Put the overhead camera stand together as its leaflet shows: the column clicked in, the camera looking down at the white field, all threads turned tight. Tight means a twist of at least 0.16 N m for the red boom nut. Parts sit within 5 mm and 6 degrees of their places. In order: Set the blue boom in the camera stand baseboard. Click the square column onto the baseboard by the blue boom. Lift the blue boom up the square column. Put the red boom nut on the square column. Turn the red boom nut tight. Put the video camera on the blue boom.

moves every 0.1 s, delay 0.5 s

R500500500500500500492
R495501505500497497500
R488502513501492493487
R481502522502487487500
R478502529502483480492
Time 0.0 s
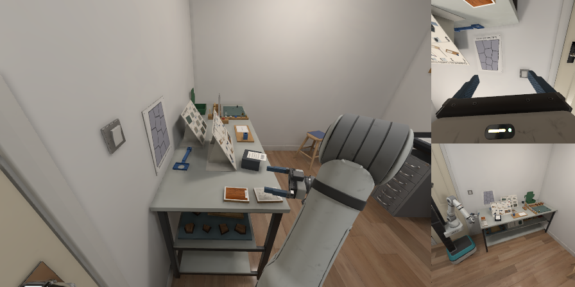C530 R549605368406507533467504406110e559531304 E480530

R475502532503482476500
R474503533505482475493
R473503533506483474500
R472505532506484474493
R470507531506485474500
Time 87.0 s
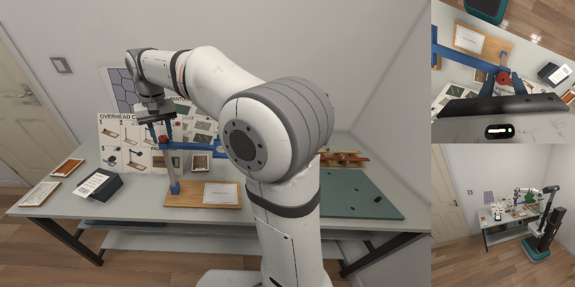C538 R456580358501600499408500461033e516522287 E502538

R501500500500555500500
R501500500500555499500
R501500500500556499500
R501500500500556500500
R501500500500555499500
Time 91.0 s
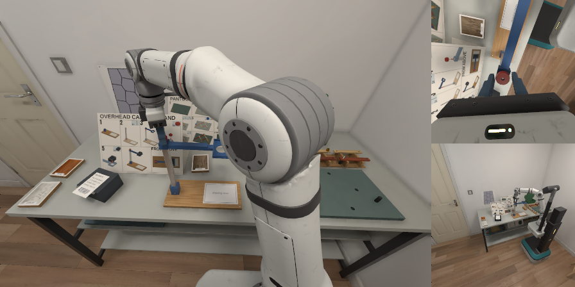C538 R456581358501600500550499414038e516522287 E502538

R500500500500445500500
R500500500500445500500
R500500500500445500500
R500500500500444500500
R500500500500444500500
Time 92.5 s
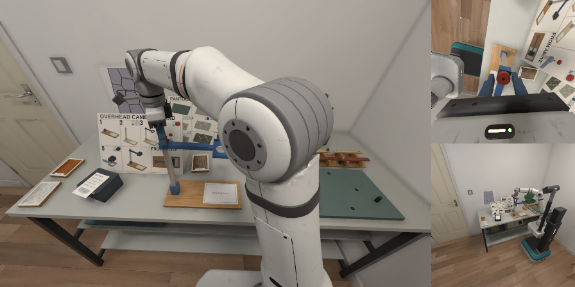C538 R456581358501600499451501587038e516522287 E502538

R501499500500447501500
R500500500500456501500
R500500500500471500462
R500500500500495500500
R500500500500518500500
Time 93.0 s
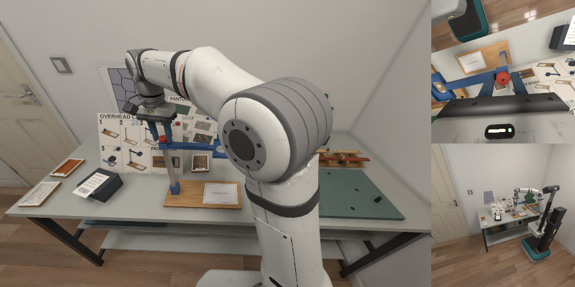C538 R456581358501600499400501502038e516522287 E502538

R500500500500537500500
R500500499500550500500
R500500499500554499500
R500500500500555499500
R501500500500555500500
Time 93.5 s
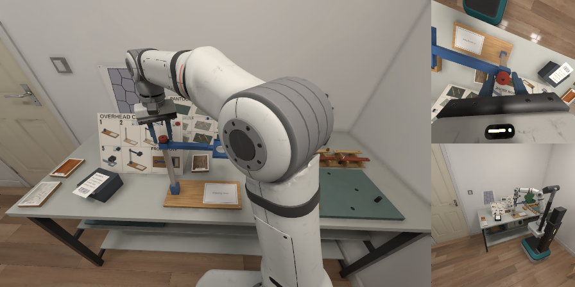C538 R456581358500600499404500471038e516522287 E502538

R501500500500555500500
R501500500500555499500
R501500500500555499500
R501500500500555499500
R501500499500556499500
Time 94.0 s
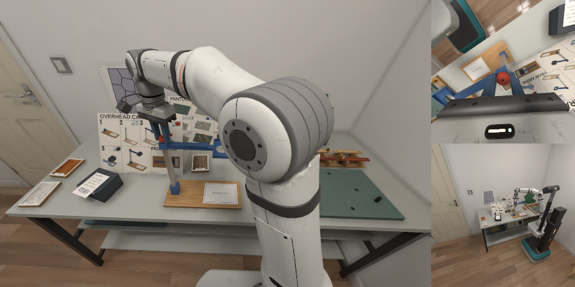C538 R456581358500600499423500564029e516522287 E502538

R501500499499556499500
R501499499499555500500
R501499499500555500500
R501500499500555500500
R501500498499555500500
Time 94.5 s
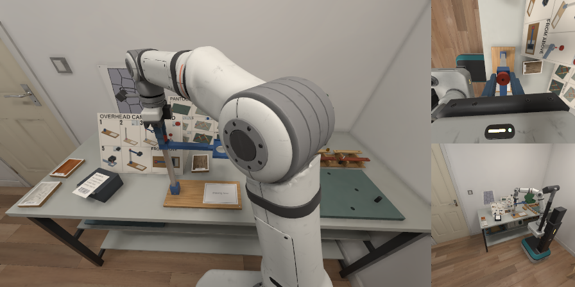C538 R455581358500600500506500600029e516522287 E502538

R501500498499555500500
R501500498499555500500
R500499498499555500500
R500500498499555500500
R500500498500555500500
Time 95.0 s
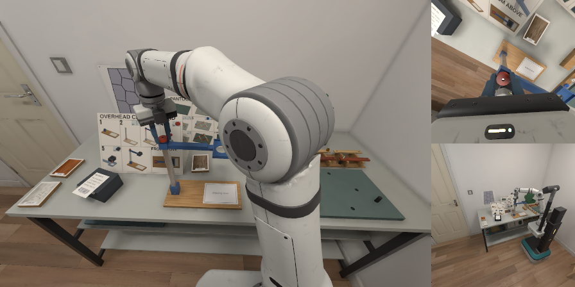C538 R456581359500600500593500536029e516522287 E502538

R500500498500555500500
R500500498499555500500
R500500498499556500500
R499499499499556500500
R499499499499555500500
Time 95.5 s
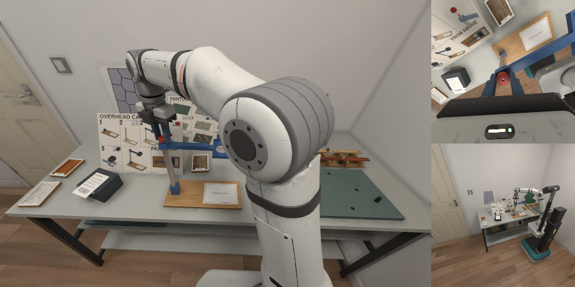C538 R456581359500600500578500438029e516522287 E502538

R499500499500553500500
R499500499500543500500
R499499500499531500500
R500499500500517500500
R500499499500506500500
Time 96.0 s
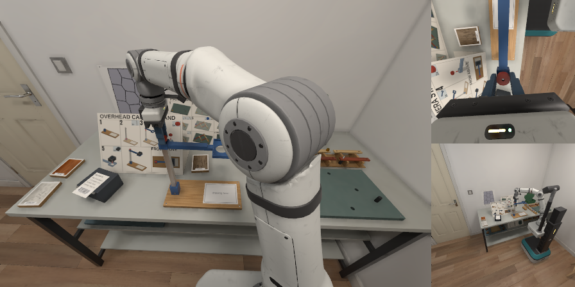C538 R456581358500600499485500401029e516522287 E502538

hold
hold
hold
hold
hold
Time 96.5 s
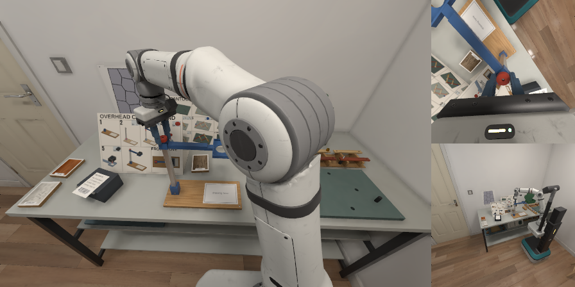C538 R456581358501600500440500420029e516522287 E502538

hold
R499498499500488500510
R499498499500475500509
R500498499500461500500
R500499500500450500500
R500501501499446500500
R500501500499445500500
R500500500500445501500
R500499499500445501500
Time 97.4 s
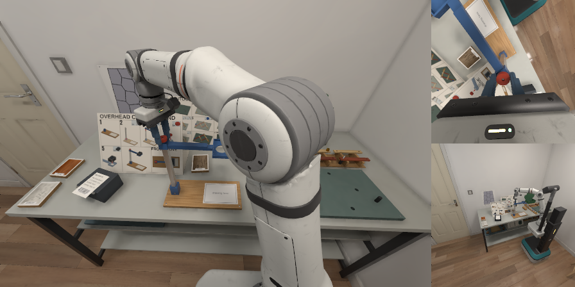C538 R456580358501600500462500407038e516522287 E502538

R500500500500445500500
R500500500500445500500
R500500500500445500500
R501500500500445500500
R500500500500445500500
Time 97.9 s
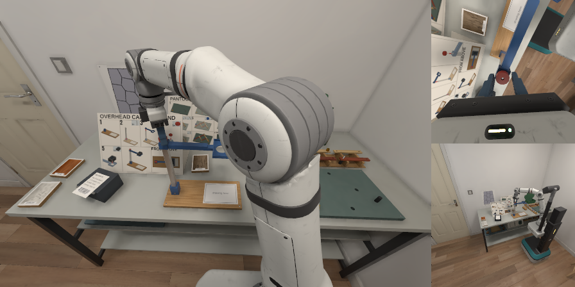C538 R456580358500600499559500419038e516522287 E502538

R500500500500445500500
R500500500500445500500
R500500500500445500500
R500499500500445500500
R500499500500445500500
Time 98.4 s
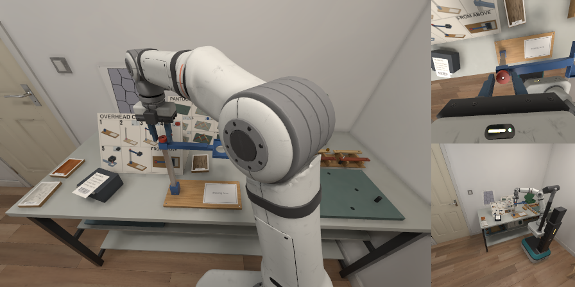C538 R456581358500600499600500500038e516522287 E502538

R500500500500445500500
R500500500500445500500
R500500500500445500500
R500500500500444500500
R500500500500444500500
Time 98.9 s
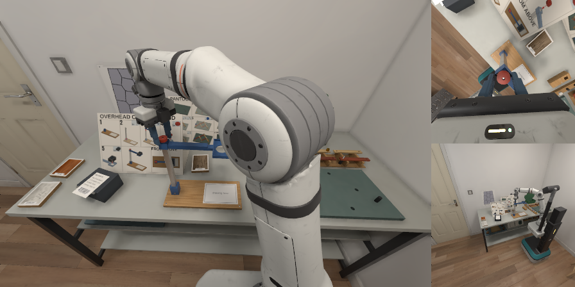C538 R456580358500600499541501591038e516522287 E502538

R500500499500445500500
R500500499500445501500
R500500500500445501500
R501499500500445500500
R500499500500447500500
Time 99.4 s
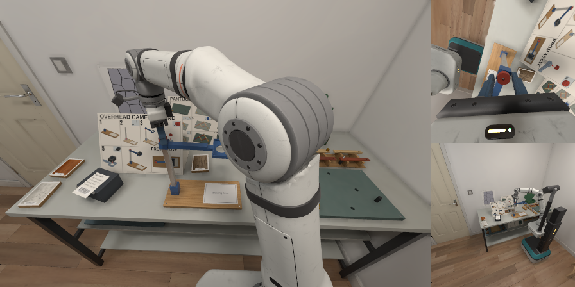C538 R456581358501600499442501581038e516522287 E502538

R500500500500457500500
R500500500500471500462
R500500500500494500500
R500500500500518500500
R500500500500538500500
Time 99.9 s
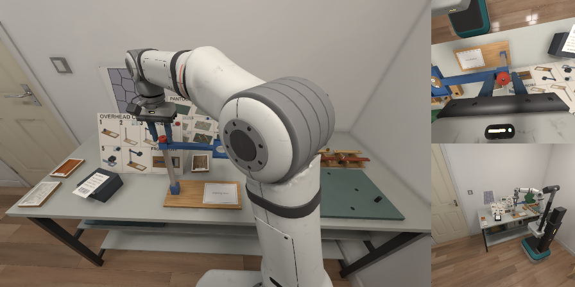C538 R456581358500600499400501502038e516522287 E502538

R500500500500550500500
R500500500500554500500
R500500500500555500500
R500500500500555499500
R501500500500555499500
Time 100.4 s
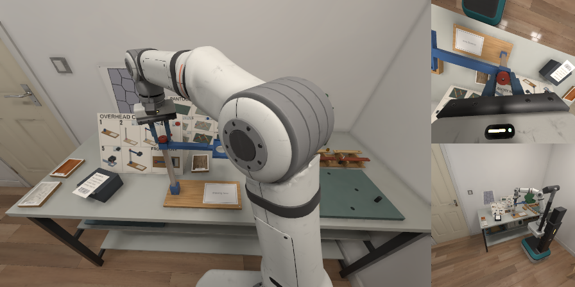C538 R456581358501600499403500478029e516522287 E502538

R501500499500556500500
R501500499500556500500
R501500499500555499500
R501500499499555499500
R501500499499555500500
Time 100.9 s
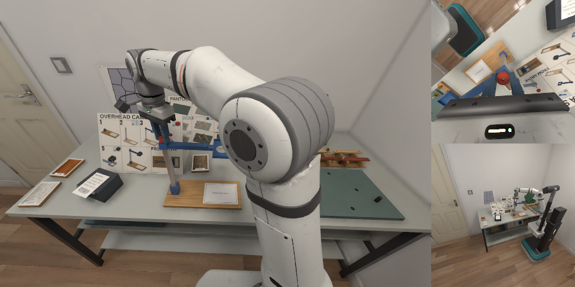C538 R455581358500600499430501571028e516522287 E502538

R501500498500555500500
R501500498500555499500
R501500498499555500500
R501500498499555500500
R501500498499555500500
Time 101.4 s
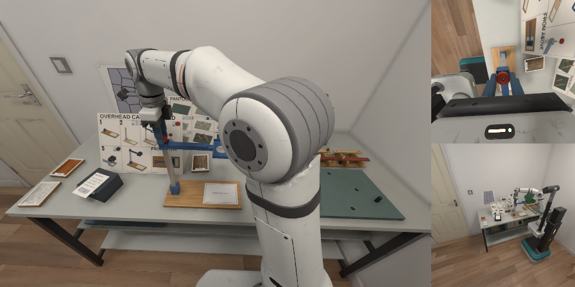C538 R455581358500600499526500596028e516522287 E502538

R501500498499555500500
R500500497499556500500
R500500497499556500500
R500500498499555500500
R500500498499555500500
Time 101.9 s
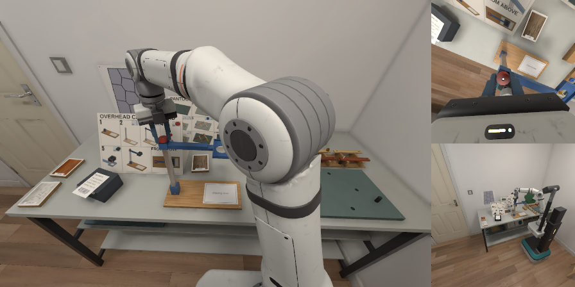C538 R456581359500600500596500526028e516522287 E502538

R500500498500555500500
R499500498500555500500
R499500498499555500500
R499500498500555500500
R499500499500553500500
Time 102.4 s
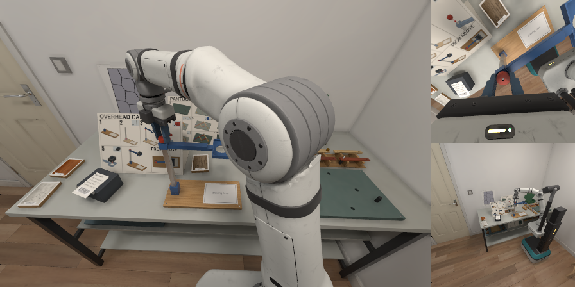C538 R456581359500600500571499430028e516522287 E502538

R499500499499544500500
R499500499500531500500
R499500499500517500500
hold
hold
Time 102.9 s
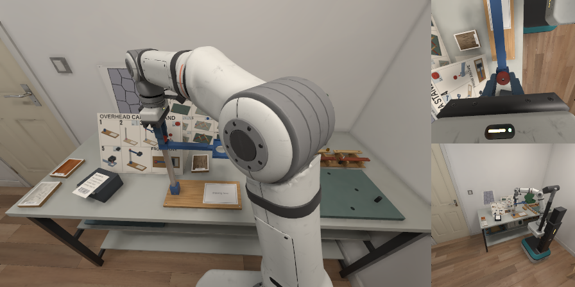C538 R456581358501600500476500403028e516522287 E502538

hold
R500500499500489500510
R500500499500476500500
R499500499500463500500
R499500500500453501500
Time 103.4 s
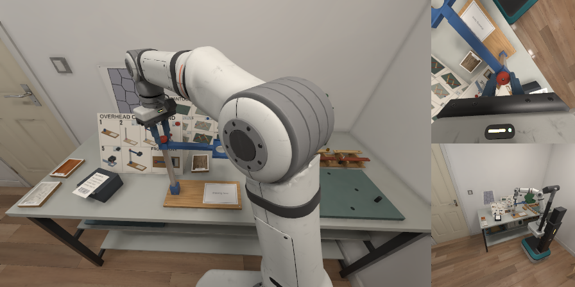C538 R456581358501600499440500420028e516522287 E502538

R500500501500449501500
R501500500500448500500
R500499500500449500500
R500499500500449500500
R500500500500448500500
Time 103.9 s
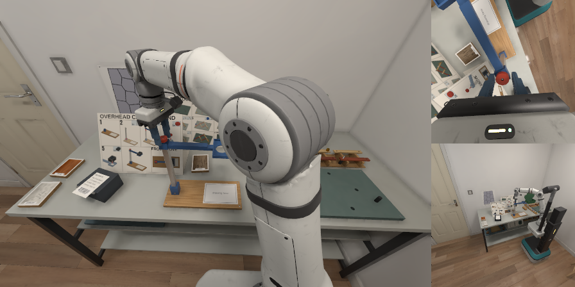C538 R456581358501600500477500403038e516522287 E502538

R500500500500448500500
R500500500500449500500
R500500500500449500500
R500500500500449500500
R500500500500449500500
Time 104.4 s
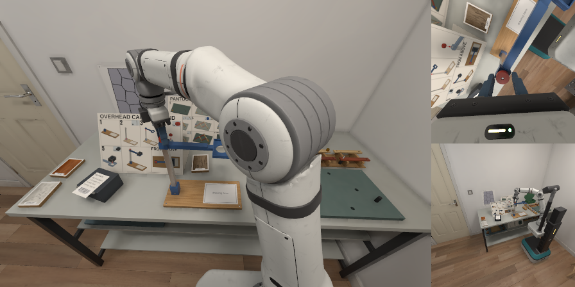C538 R456581358500600500568500427038e516522287 E502538

R501500500500448500500
R501500500500448500500
R500499500500449500500
R500499500500449500500
R500500499500449500500
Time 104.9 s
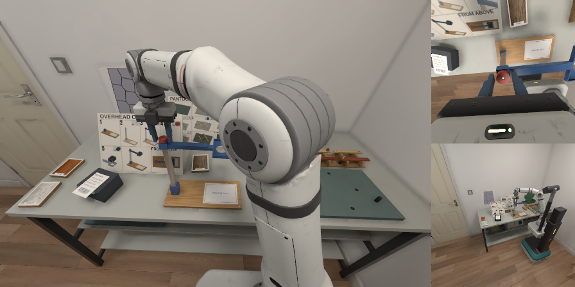C538 R456581358500600499599500514038e516522287 E502538

R500500499500450500500
R500500500500459500500
R500500500500473500462
R500500500500496500500
R500500500500518500500
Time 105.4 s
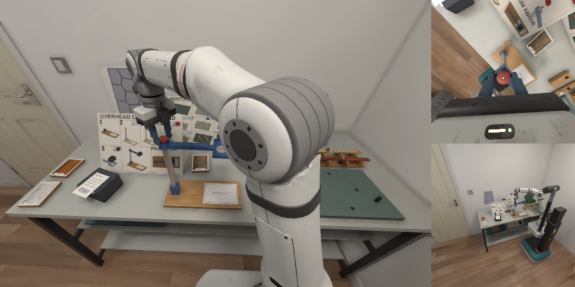C538 R456581358500600499552501585038e516522287 E502538

R500500500500537500500
R500500499500550500500
R500500499500555500500
R500500499500555500500
R500500499500555499500
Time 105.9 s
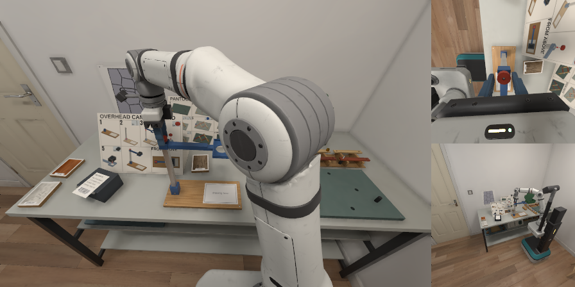C538 R456581358500600499501501600032e516522287 E502538

R500500499500555499500
R500500499500555500500
R501500499500555500500
R500500499500555500500
R500500499500553500500
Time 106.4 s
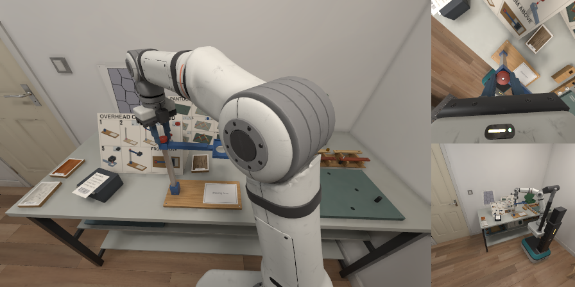C538 R456581358500600500581500558029e516522287 E502538

R500500499500546500500
R500500499499539500500
R500500499499533500500
R500500499500529499500
R500500499500528499500
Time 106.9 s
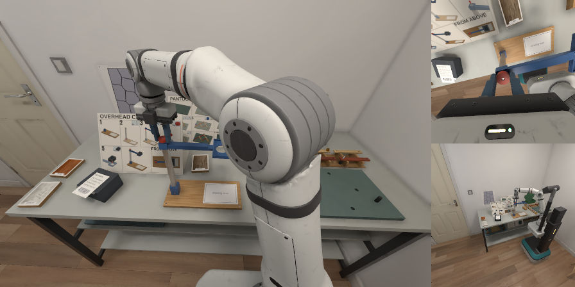C538 R456581358500600500592500460029e516522287 E502538

R500500499499527500500
R500500499499527500500
R500500499500527500500
R500500499500528500500
R501500499500527500500
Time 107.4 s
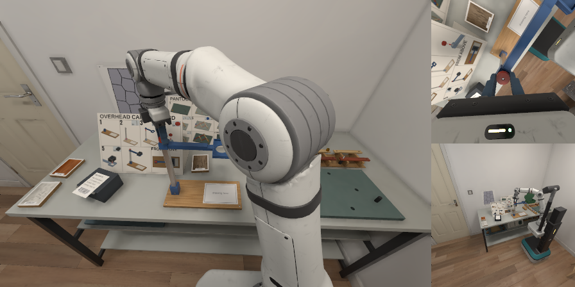C538 R456581358500600500547500412029e516522287 E502538

R501500499499520500500
R500500499499512500500
R500500499500509500500
R500500499500510500500
R500500499499510500500
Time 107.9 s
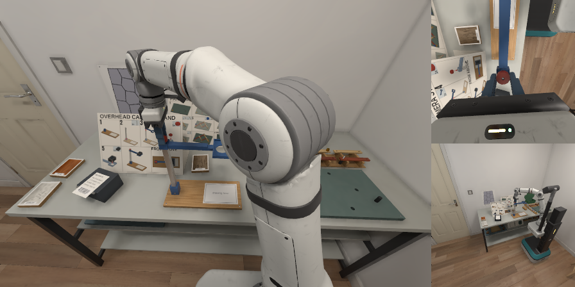C538 R456581358500600500497500400028e516522287 E502538

R500500499499510500500
R500500500500498500500
hold
hold
hold
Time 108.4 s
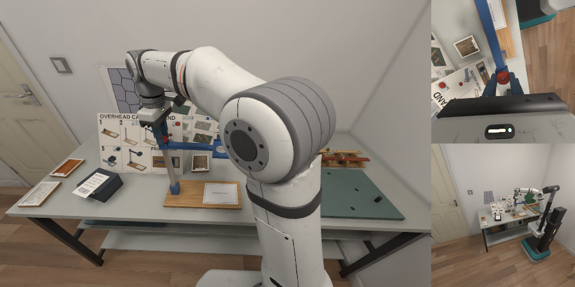C538 R456581358500600500474500403027e516522287 E502538

hold
R500500499500502500500
R500500499500504500500
R500500500500506500500
R500500500500506500500
hold
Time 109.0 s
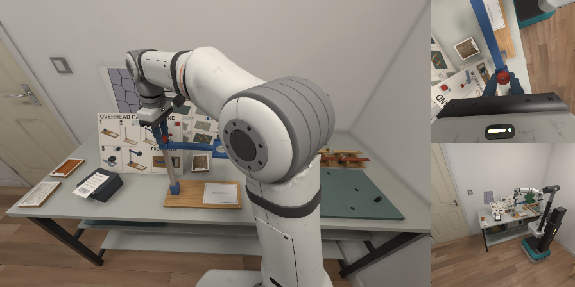C538 R456581358500600500474500404027e516522287 E502538

hold
hold
hold
hold
hold
